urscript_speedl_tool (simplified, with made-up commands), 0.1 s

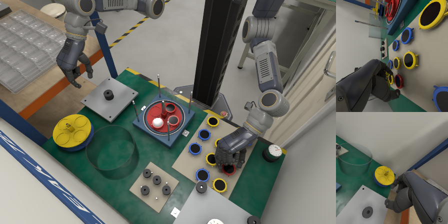R -296 519 469, 8 100 -5, -56 0 -83, 22, tips 15 21 124, 15 72 126, 7 44 74, -10 40 66, -21 39 59. L 191 654 215, 4 79 -61, 100 0 7, 30, tips 15 -16 124, 15 -77 126, 6 -44 73, -10 -40 65, -21 -39 59. Base. Camera 691, -1 84 54, 100 2 0

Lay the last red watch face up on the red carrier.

right: speedl(in_tool([0.000, 0.000, 0.000, 0.00, 0.00, 0.00]), a=5)
right: rq_move(197)
right: set_thumb([0.000, 0.000, 0.000])
right: set_index([0.000, 0.000, 0.000])
right: set_middle([0.000, 0.000, 0.000])
right: set_ring([0.000, 0.000, 0.000])
right: set_little([0.000, 0.000, 0.000])
left: speedl(in_tool([0.024, -0.003, 0.029, 0.00, 0.00, 0.00]), a=5)
left: rq_move(177)
left: set_thumb([0.003, 0.052, 0.010])
left: set_index([0.000, -0.062, 0.010])
left: set_middle([0.000, 0.003, 0.015])
left: set_ring([0.000, -0.002, 0.015])
left: set_little([0.004, 0.000, 0.017])
set_base([0.000, 0.000, 0.00])
